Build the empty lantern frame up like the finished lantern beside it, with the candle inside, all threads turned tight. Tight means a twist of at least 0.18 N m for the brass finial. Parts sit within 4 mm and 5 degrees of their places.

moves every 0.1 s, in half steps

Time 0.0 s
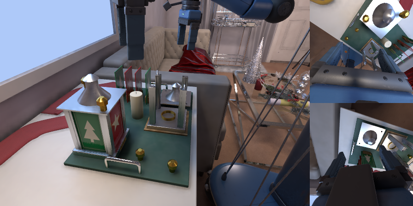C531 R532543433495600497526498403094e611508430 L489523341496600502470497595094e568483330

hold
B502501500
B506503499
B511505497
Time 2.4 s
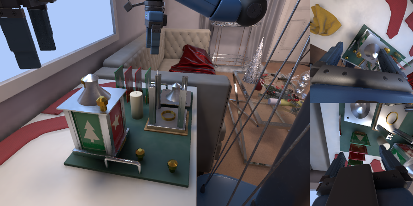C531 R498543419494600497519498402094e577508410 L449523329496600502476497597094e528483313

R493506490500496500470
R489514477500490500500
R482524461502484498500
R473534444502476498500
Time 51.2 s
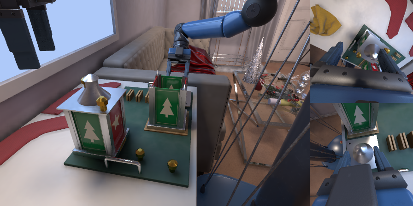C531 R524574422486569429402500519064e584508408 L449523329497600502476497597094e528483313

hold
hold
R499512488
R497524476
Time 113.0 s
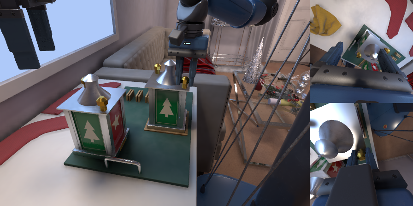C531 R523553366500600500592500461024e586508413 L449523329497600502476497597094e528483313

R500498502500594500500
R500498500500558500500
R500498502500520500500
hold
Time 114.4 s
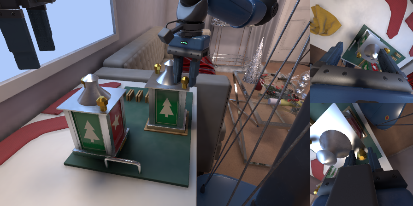C531 R523553366500600500587500451035e586508413 L449523329497600502476497597094e528483313

R502500500500392500500
R500500500500392500500
R500500500500390500500
R500500500500390500500
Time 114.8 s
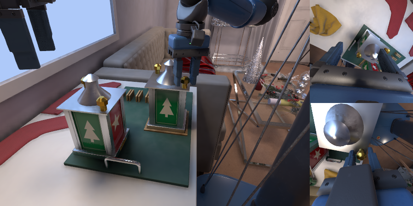C531 R523553366500600500595500532035e587508413 L449523329497600502476497597094e528483313

R500498500500392500500
R500498500500392500500
R500500500500390500500
R502500500500390500500
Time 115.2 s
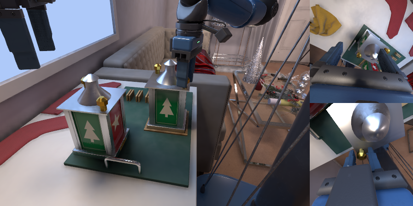C531 R523553366500600500540500592035e586508413 L449523329497600502476497597094e528483313

R502500500500390500500
R500500500500390500500
R500500500502392500500
R500498500502392500500
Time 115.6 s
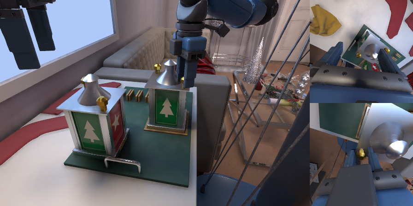C531 R523553366500600500459500591035e586508413 L449523329497600502476497597094e528483313

R500498500500390500500
R500500500500390500500
R500500500500390500500
R500500500500390500500
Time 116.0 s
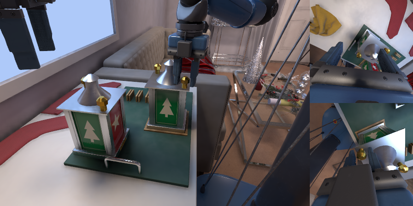C531 R523553366500600500405500530035e586508413 L449523329497600502476497597094e528483313

R500500500500392500500
R502500500500392500500
R502498500500390500500
R500498500500390500500
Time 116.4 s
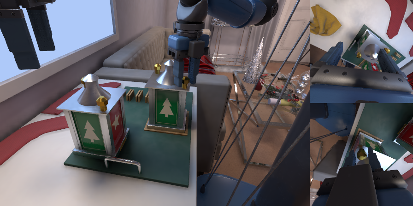C531 R523553366500600500414500449035e586508413 L449523329497600502476497597094e528483313

R500500500500392500500
R500500500500392500500
R500500500500390500500
R500500500500416500500
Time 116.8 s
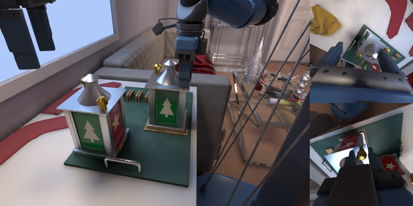C531 R523553366500600500480500402035e586508413 L449523329497600502476497597094e528483313

R500500500500460500500
hold
hold
R502498500500502500480
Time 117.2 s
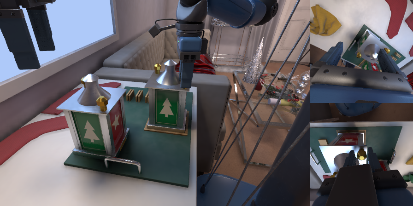C531 R523553366500600500497500400035e586508413 L449523329497600502476497597094e528483313

hold
hold
R500500500
hold
hold
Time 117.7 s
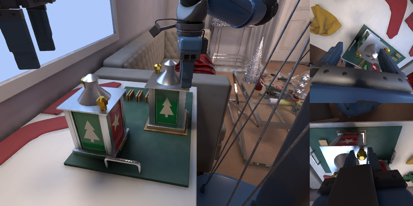C531 R523553366500600500497500400030e586508413 L449523329497600502476497597094e528483313

hold
hold
hold
hold
R500500502500522500500
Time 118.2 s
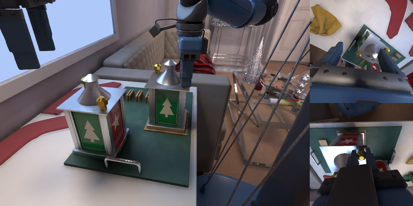C531 R523553366500600500495500400024e586508413 L449523329497600502476497597094e528483313

R500500502500564500500
R500500502500592500500
R500500502500600500500
R500500502500602500500
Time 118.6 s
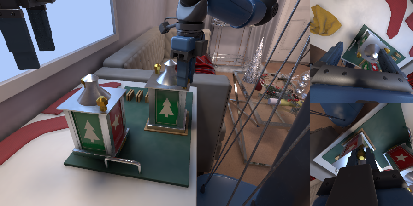C531 R523553366500600500433500426024e586508413 L449523329496600502476497597094e528483313

R500500502500602500500
R500500502500602500500
R500498502500602500500
R500498502500602500500
